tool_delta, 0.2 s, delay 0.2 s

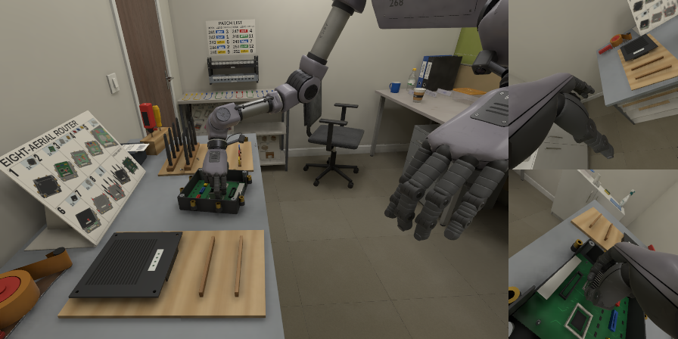R -120 472 741, -2 100 -2, 0 -2 -100, 22, tips 14 30 122, 21 57 122, 5 79 126, -12 43 56, -28 40 51. L 217 194 263, 0 100 0, 95 0 31, 96, tips 15 12 123, 26 -106 124, 5 -106 125, -16 -106 122, -40 -102 103. Base. Camera 1366, -2 47 88, 100 3 0

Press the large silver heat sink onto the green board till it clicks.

R500501501500500500503t500499500i500501500m500502500r500500500l500500500 L500500500t500500500i500500500m500500500l500500500 B500500500
